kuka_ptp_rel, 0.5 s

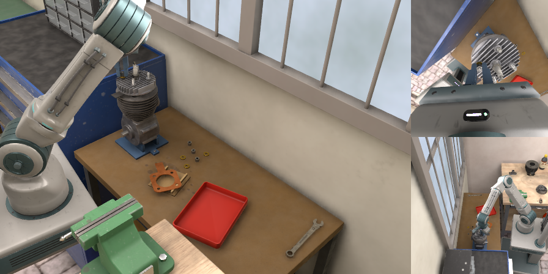R joints 30 41 89 112 -43 73 15, 416 229 277, 0 0 -100, 85 -52 0, 12. Torso joints 502. Base. Camera -39 -881 943, 45 65 -61, 83 -56 2

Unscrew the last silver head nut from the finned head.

PTP_REL {A1 -1.34, A2 12.75, A3 8.82, A4 -0.18, A5 -9.78, A6 10.67, A7 -49.79}
GRIP(0.0)
